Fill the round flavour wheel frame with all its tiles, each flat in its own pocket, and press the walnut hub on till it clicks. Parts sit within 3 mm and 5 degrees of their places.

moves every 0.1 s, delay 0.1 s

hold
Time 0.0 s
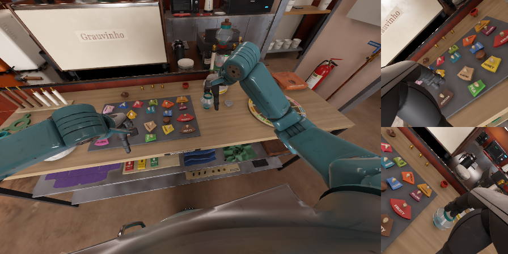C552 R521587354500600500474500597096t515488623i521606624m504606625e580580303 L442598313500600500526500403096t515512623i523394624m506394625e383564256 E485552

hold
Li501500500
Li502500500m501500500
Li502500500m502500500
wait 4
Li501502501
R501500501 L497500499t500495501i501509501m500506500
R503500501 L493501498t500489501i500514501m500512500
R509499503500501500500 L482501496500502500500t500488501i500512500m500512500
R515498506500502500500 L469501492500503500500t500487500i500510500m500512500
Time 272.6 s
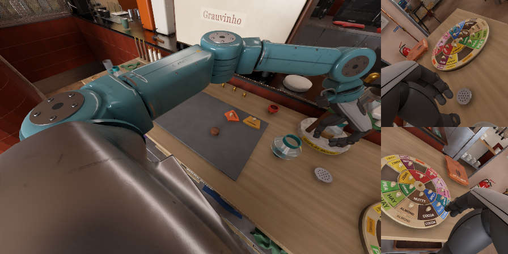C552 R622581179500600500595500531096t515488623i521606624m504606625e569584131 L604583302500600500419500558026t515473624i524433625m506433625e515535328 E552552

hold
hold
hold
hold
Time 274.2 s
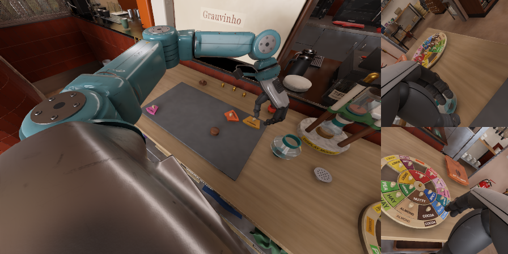C552 R622581179500600500595500532096t515488623i521606624m504606625e569584131 L559583325501600501439500579026t515473624i524433625m506433625e479536349 E552552

L429500536500513501500e444503503
L429500536500513501500e448502499
L429501537500514502500e453501496
L429500537500514502500e457500493
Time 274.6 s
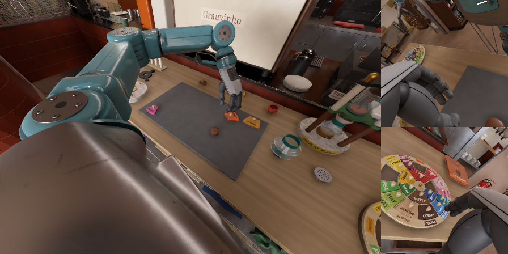C552 R622581179500600500595500532096t515488623i521606624m504606625e569584131 L529583341501600501455500589026t515473624i524433625m506433625e454538351 E552552

L428499537500514501500e460499491
L428500537500514501500
L429503537500513501500
L429510537500513501500
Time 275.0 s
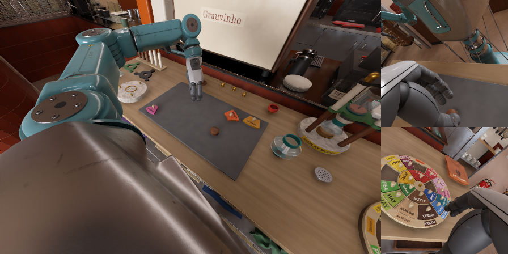C552 R622580179500600500595500532096t515488623i521606624m504606625e569584131 L499583356501600501474499596026t515473624i524433625m506433625e437538347 E552552

L429519537500514501500
L429528537500514501500
L430536536500513502500
L436541533500512502500
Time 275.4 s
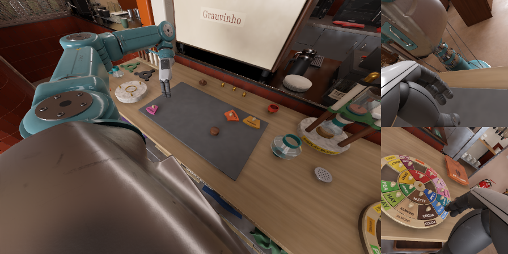C552 R622580179500600500595500532096t515488623i521606624m504606625e569584131 L469592372501600500493500600026t515473624i524433625m506433625e427539343 E552552

L445542528501510501500
L461540521501508501500
L475536513501505501500
L488528507501503501500
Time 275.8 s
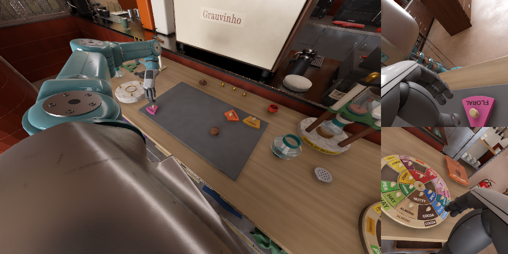C552 R622580179500600500595500532096t515488623i521606624m504606625e569584131 L449609382501600500506500600026t515473624i524433625m506433625e429543344 E552552

L495519503e508503503
L499510501
hold
hold
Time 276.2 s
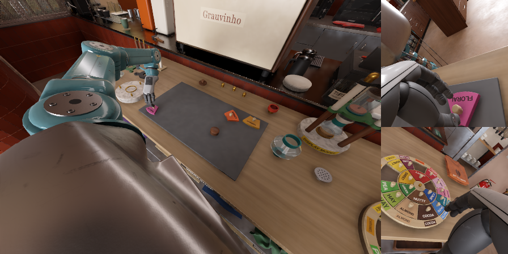C552 R622580179500600500595500532096t515488623i521606624m504606625e569584131 L446616383500600501507499600026t515473624i524433625m506433625e433545345 E552552

hold
hold
hold
L501500500
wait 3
L500506499t500494500i500505500m500505500
L500512498t500490500i500510500m500510500
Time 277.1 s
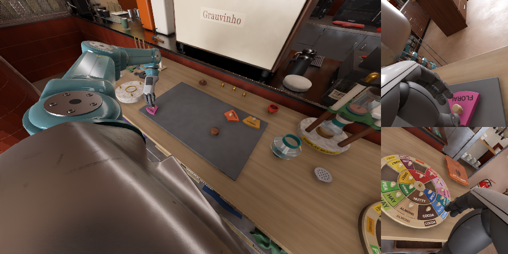C552 R622580179500600500595500532096t515488623i521606624m504606625e569584131 L447616383500600501507499600025t515473624i524433625m506433625e433545345 E552552

L499515498t501496500i500502500m500501500
L499514499i500501500m500501500
L500509500t500497500i500504500m500504500
Lt500497499i500503499m500503499
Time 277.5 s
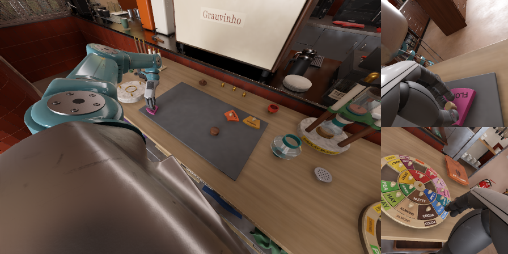C552 R622580179500600500595500532096t515488623i521606624m504606625e569584131 L446622382500600501507499600015t516468624i524438626m506438625e434547345 E552552

Lt500499500i500502500m500501500
Lt500499500i500501500m500501500
Lt500495499i499504499m500503499
Lt501492498i499505499m500504499
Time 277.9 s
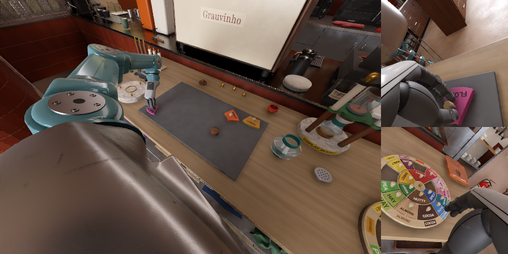C552 R622580179500600500595500532096t515488623i521606624m504606625e569584131 L446623382500600501507499600010t515466624i524441626m506441625e435547345 E552552

L500499500
L500495500m500503499
L500490500
L500483500i499504498
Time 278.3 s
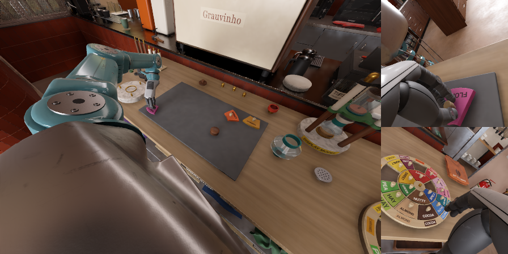C552 R622580179500600500595500532096t515488623i521606624m504606625e569584131 L447621382500600501507499600008t515465624i524442626m506442625e434547345 E552552

L500478500t500493498
L500476499
L499477499
L500482500
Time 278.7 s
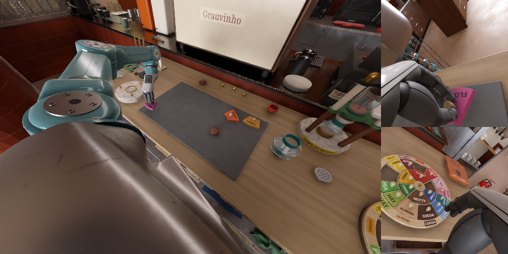C552 R622580179500600500595500532096t515488623i521606624m504606625e569584131 L446612382500600501507499600007t515465624i524443625m506442625e431544344 E552552

L500488500
L500494500
L500498500
hold
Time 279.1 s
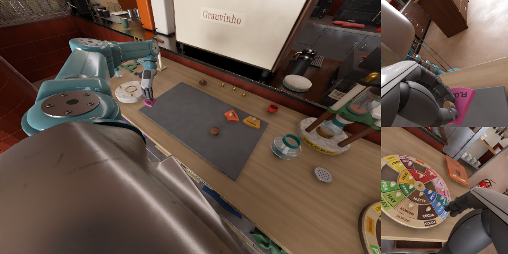C552 R622580179500600500595500532096t515488623i521606624m504606625e569584131 L446607382500600501507499600007t515465624i524443625m506442625e429542344 E552552

hold
B501495495
B505484481
B510469464
B513458451
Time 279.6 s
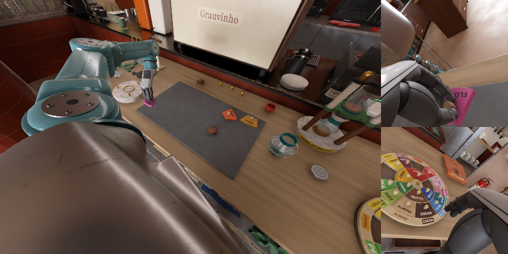C552 R622580179500600500595500531096t515488623i521606624m504606625e570584130 L447608382500600500507500600007t515465624i524443625m506442625e430542343 E552552

B514453446
L500499500500500500500 B513457450
L498500500 B510467462
L498501501 B505483480
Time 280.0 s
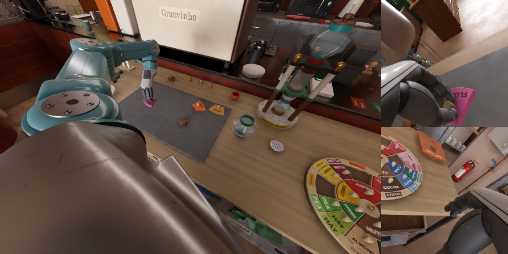C552 R622581179500600500595500532096t515488623i521606624m504606625e568584131 L446607382500600501507499600007t515465624i524443625m506442625e429542344 E552552

B503492489
B508487480
B516473463
B522461450
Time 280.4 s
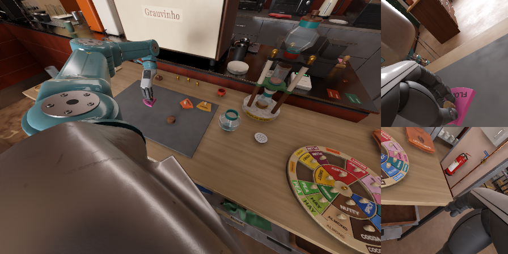C552 R622579179500600500595500532096t515488623i521606624m504606625e571584130 L447608382501600500507500600007t515465624i524443625m506442625e431542343 E552552

B524457445
B522462450
B516473464
B507487483
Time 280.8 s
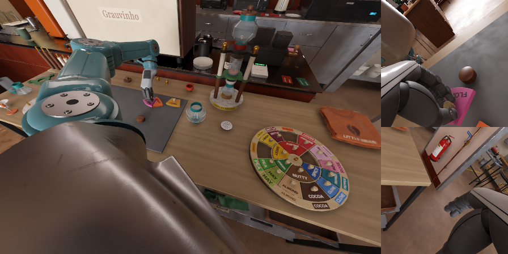C552 R622581179500600500595500532096t515488623i521606624m504606625e568584131 L446607382500600500507500600007t515465624i524443625m506442625e429542344 E552552

hold
hold
hold
hold
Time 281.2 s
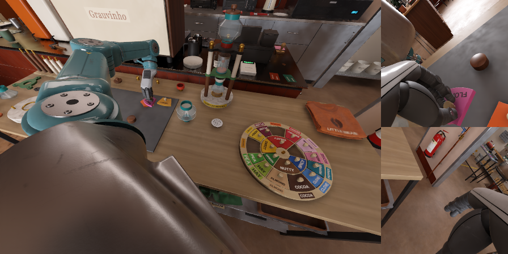C552 R622580179500600500595500532096t515488623i521606624m504606625e570584131 L447608382500600501507499600007t515465624i524443625m506442625e430542344 E552552

hold
hold
hold
hold
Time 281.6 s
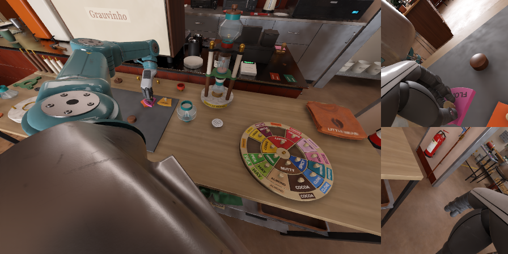C552 R622580179500600500595500532096t515488623i521606624m504606625e569584131 L446607382500600500507499600007t515465624i524443625m506442625e429542344 E552552

L500500497t502493498i500503499m500504498
L500500493
L502500482500498500500
L504500468500496500500
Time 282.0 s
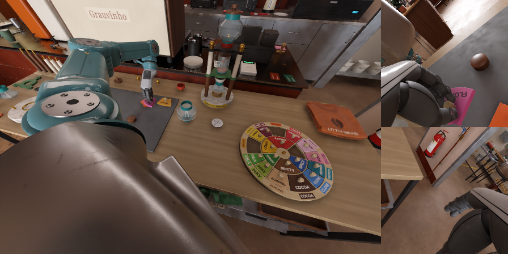C552 R622580179500600500595500532096t515488623i521606624m504606625e569584130 L446607381500600501507499600007t516465624i524442625m506442625e428542343 E552552

L509500452500494500500
L515500441500491500500
L523500436499487500500
L530500435499484499500
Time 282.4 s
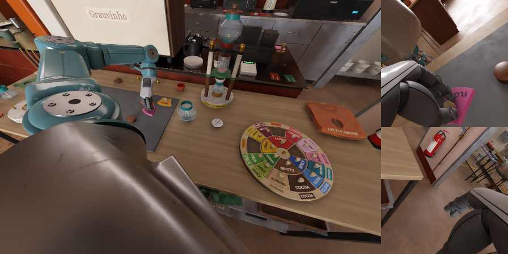C552 R622580179500600500595500531096t515488623i521606624m504606625e569584131 L450608363499600502499498600007t516464624i525442625m506443625e414538335 E552552

L538500438499482499500
L545500443499479499500e491500491
L552500450499477499500
L557500456499475499500
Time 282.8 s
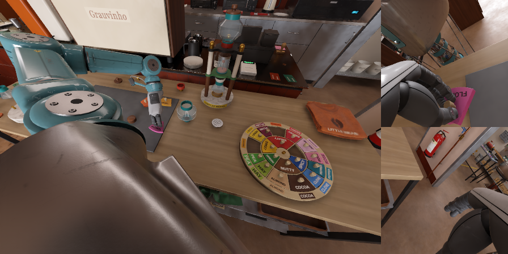C552 R622580179500600500595500531096t515488623i521606624m504606625e569584131 L466608337499600502473498596007t516464624i525442625m506443625e407535328 E552552

L561500462499474499500
L564500467499474499500
L566500473500473499500
L568500478500472498500
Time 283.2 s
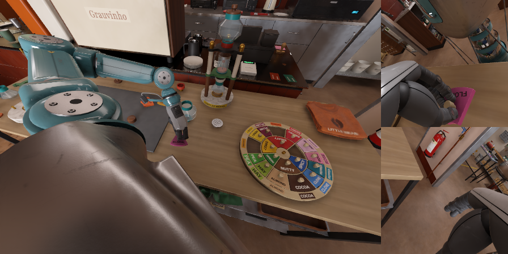C552 R622580179500600500595500531096t515488623i521606624m504606625e569584131 L491608320498600501441498580007t516464624i525442625m506443625e413538334 E552552

L569500481500472498500
L570499484500472498500e556514527
L571499488500472498500e565514523
L572499491500472498500e569516517
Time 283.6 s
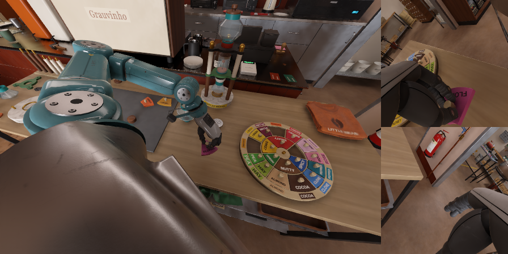C552 R622580179500600500595500531096t515488623i521606624m504606625e569584130 L519608312498600501414498551007t516464624i525442625m506443625e433544345 E552552

L572499493500472498500
L573499495500472498500
L573500498501472499500
L573500500501472499500
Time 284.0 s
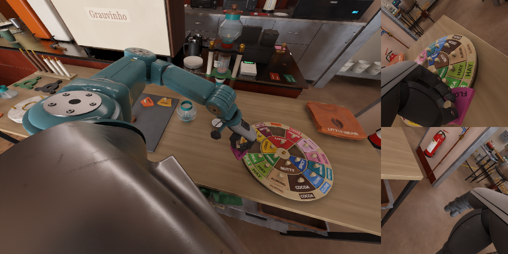C552 R622580179500600500595500531096t515488623i521606624m504606625e569584131 L549608309499600500401499513007t516464624i525442625m506443625e463552350 E552552

L572499501501472499500t500493498m500503499
L572500502501472499500e569507472
L572501504501472499500e567503465
L570501505501472499500e563501459
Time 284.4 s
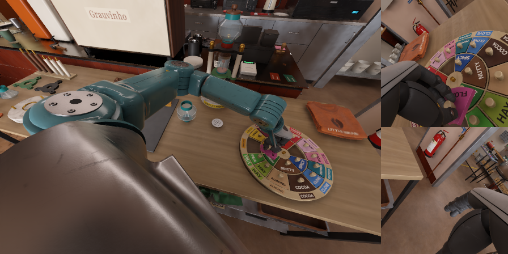C552 R622580179500600500595500531096t515488623i521606624m504606625e569584131 L578608309499600500404499473007t516464624i525442625m506442625e493557341 E552552

L564506505501475499500e556502454
L555512505501479499500e547503452
L539516504501485499500e534504459
L525517503501490499500
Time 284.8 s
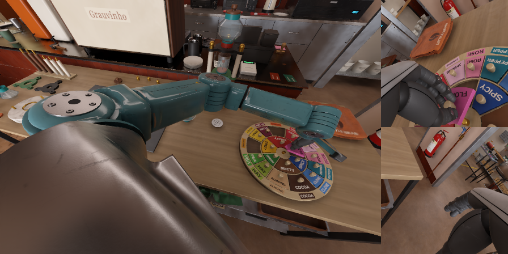C552 R622580179500600500595500531096t515488623i521606624m504606625e569584131 L605611311499600499419499441007t516464624i525442625m507442625e516557323 E552552

L513515502
L505511501501498499500
hold
hold
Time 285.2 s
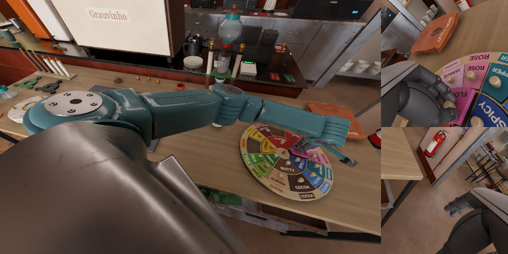C552 R622580179500600500595500532096t515488623i521606624m504606625e569584131 L612617312499600500425499434007t516464624i525442625m507442625e523559314 E552552

hold
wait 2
L499501501
hold
hold
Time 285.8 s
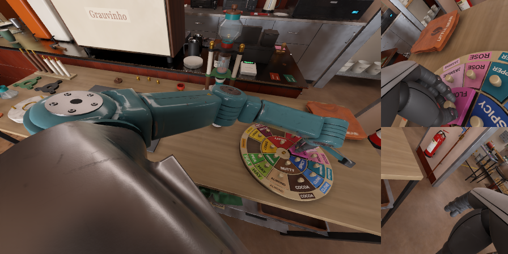C552 R622580179500600500595500532096t515488623i521606624m504606625e569584131 L612618312500600500425500434007t516464624i525442625m507442625e522560314 E552552

hold
L501500500500499500500
L501501499
L500502499
L500504500
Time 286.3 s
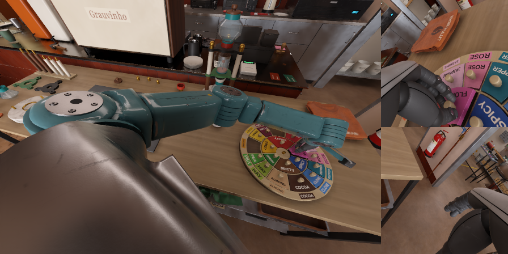C552 R622581179500600500595500532096t515488623i521606624m504606625e569584131 L612618312500600500426500433007t516464624i525442625m507442625e523560313 E552552

L500505500
L500505500
L500505500
L500505500
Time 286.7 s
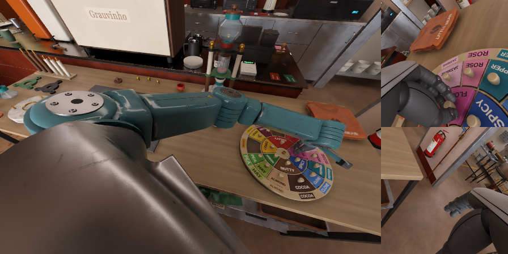C552 R622580179500600500595500532096t515488623i521606624m504606625e569584131 L612620312500600500426500433007t516464624i525442625m507442625e523561313 E552552

L500504500
L500503500
hold
hold
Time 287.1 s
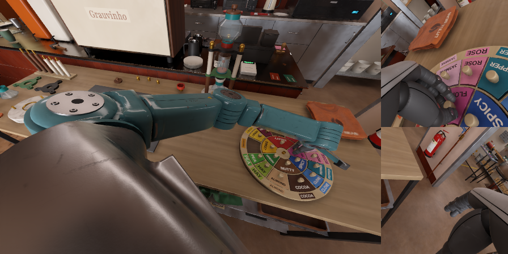C552 R622580179500600500595500532096t515488623i521606624m504606625e569584131 L612622312500600500426500433007t516464624i525442625m507442625e523562312 E552552

hold
Lt500496499i499501500m500502499
Lt500501500i500501500m500501500
Li500499500m500499500
Lt500502500i500498500m500498500
Lt500502500i500497500m500497500
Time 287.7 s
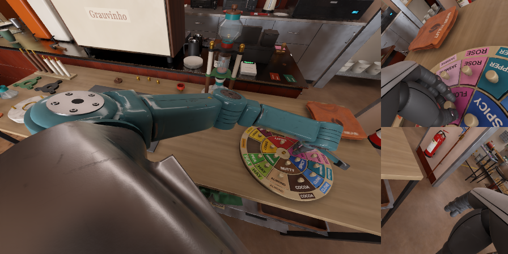C552 R622580179500600500595500532096t515488623i521606624m504606625e569584131 L612622312500600500426500433009t516466624i525442625m507442625e523562312 E552552

Lt500502500i500497500m500497500
Lt500506500i500493500m500493500
hold
Lm500495500
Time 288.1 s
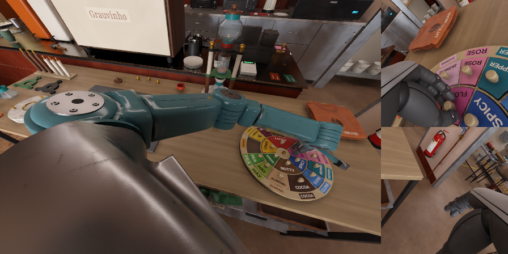C552 R622580179500600500595500532096t515488623i521606624m504606625e569584131 L612622312500600500426500433017t515469624i525437625m507438625e523562312 E552552

Lt500502500
Li499499500
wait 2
L500499500
L500495500
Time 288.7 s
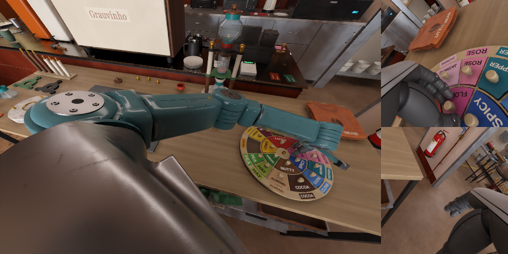C552 R622580179500600500595500532096t515488623i521606624m504606625e569584131 L612622312500600500426500433026t515473624i524433625m507433625e523562312 E552552

L500491500
L499483501
L497472502
L489462507
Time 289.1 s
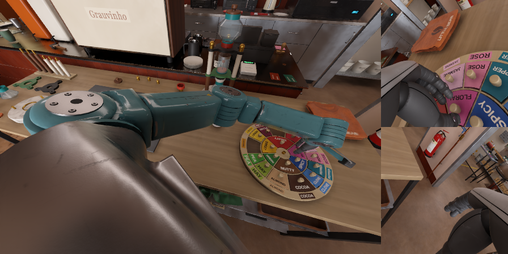C552 R622581179500600500595500532096t515488623i521606624m504606625e569584131 L612616312500600500426500433026t515473624i524433625m507433625e522560314 E552552

L478456513500501500500e481480533
L464454521500502500500e469478544
L451455528500504500500e457479549
L442458534499504501500
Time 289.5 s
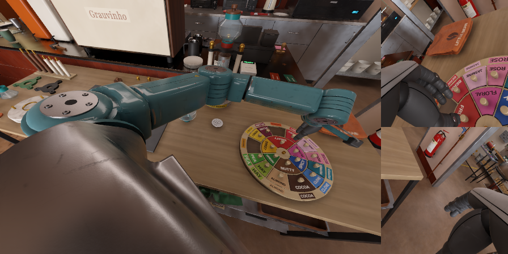C552 R622580179500600500595500532096t515488623i521606624m504606625e569584131 L600597318501600501424501435026t515473624i524433625m507433625e515552327 E552552

L437463537499504501500
L435474537500505501500
L435486537500505501500e430492528
L435494538500505501500e427494520
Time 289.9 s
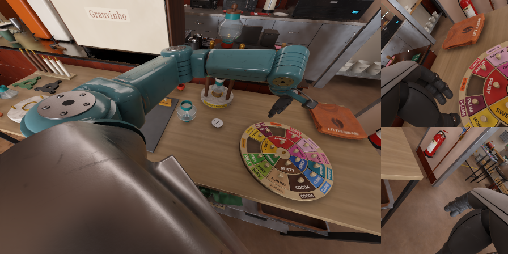C552 R622580179500600500595500532096t515488623i521606624m504606625e569584131 L574584334501600501420501440026t515473624i524433625m507433625e490547345 E552552

L435498538499505501500e425496512
L435501537499504501500e425495504
L435501537500504501500e426493496
L436500537500505501500e426490489
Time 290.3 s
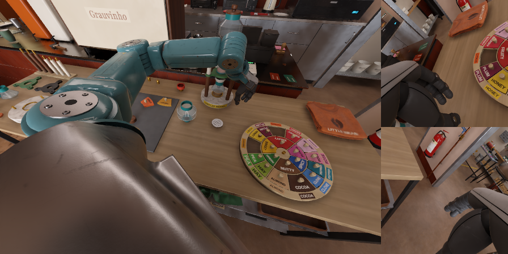C552 R622581179500600500595500532096t515488623i521606624m504606625e569584131 L546584349500600500416501446026t515473624i524433625m507433625e458545350 E552552

L436500537500505500500
L436500537500504500500
L436500537500504501500
L436500538500504501500
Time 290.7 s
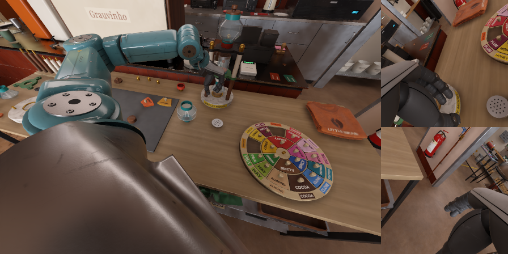C552 R622581179500600500595500532096t515488623i521606624m504606625e569584131 L519583365501600501412501452026t515473624i524433625m507433625e428540343 E552552

L436500538500505501500
L436500537500505500500e469492476
L436501537500505500500
L437506536500505500500
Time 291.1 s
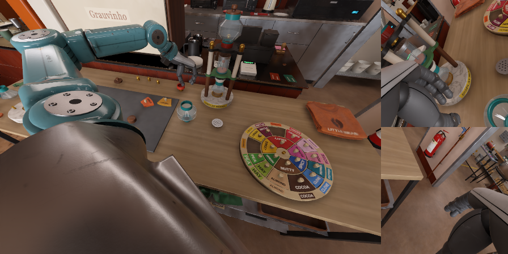C552 R622581179500600500595500532096t515488623i521606624m504606625e569584131 L492583381501600500410501457026t515473624i523433625m507433625e411535332 E552552

L440514535500505501500
L447524531500504501500
L458533524500503501500
L472539516
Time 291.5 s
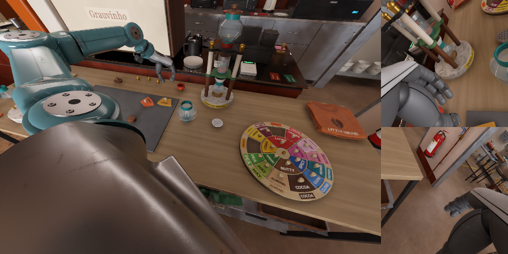C552 R622580179500600500595500532096t515488623i521606624m504606625e569584131 L467591395501600500407501463026t515473624i523433625m507433625e407534328 E552552

L485542509501502501500
L494541504
L499539501
L500532500
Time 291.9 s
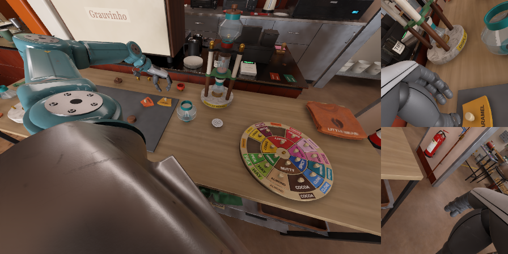C552 R622580179500600500595500532096t515488623i521606624m504606625e569584131 L461608399500600500406500465026t515473624i523433625m507433625e410536331 E552552

L500522500
L500513500
hold
L500501500
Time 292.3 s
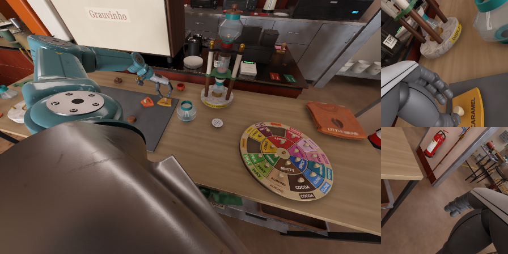C552 R622580179500600500595500532096t515488623i521606624m504606625e569584131 L461616399500600500406500465026t515473624i523433625m507433625e413538333 E552552

hold
hold
L500506499t500495500i500506500m500505500
L499511499t500490500i500511500m500511500
L499514499t500497500i500501500m500501500
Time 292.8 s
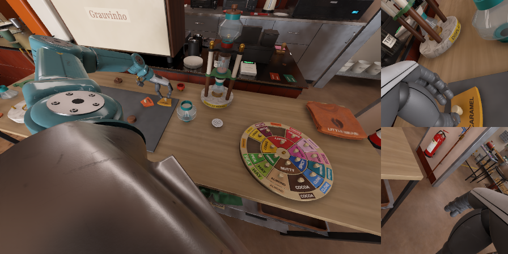C552 R622580179500600500595500532096t515488623i521606624m504606625e569584131 L461618398500600501406500465020t515471624i524436626m507435625e413539334 E552552

L500513500i500502500m500501500
L501509500t500497500i500504500m500504500
Lt500497499i500504499m500503499
Lt500499500i500503500m500501500
